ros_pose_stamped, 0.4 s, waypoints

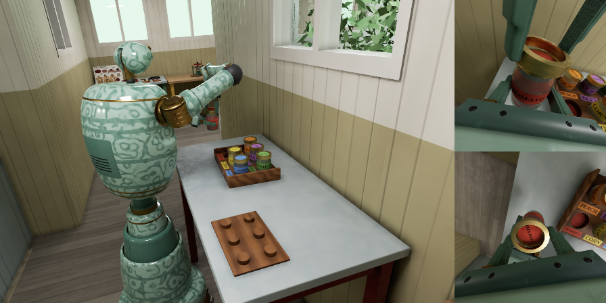R 518 -61 245, 7 9 -99, -14 -99 -10, 70. L 517 -58 170, 69 -64 -34, -68 -74 0, 67. Base. Camera -734 -1021 662, 75 53 -40, 55 -83 -6
right_pose: {position: {x: 0.5177, y: -0.0606, z: 0.2453}, orientation: {x: -0.996, y: 0.069, z: -0.033, w: 0.046}}
right_gripper: {position: 0.0701}
left_pose: {position: {x: 0.5172, y: -0.0576, z: 0.1698}, orientation: {x: 0.764, y: -0.296, z: 0.534, w: 0.209}}
left_gripper: {position: 0.0666}
base: {forward: 0.0000, left: 0.0000, turn_left: 0.000}

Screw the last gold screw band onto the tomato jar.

right_pose: {position: {x: 0.5194, y: -0.0588, z: 0.2400}, orientation: {x: -0.998, y: 0.070, z: -0.004, w: 0.007}}
right_gripper: {position: 0.0603}
left_pose: {position: {x: 0.5169, y: -0.0575, z: 0.1706}, orientation: {x: 0.763, y: -0.296, z: 0.535, w: 0.209}}
left_gripper: {position: 0.0546}
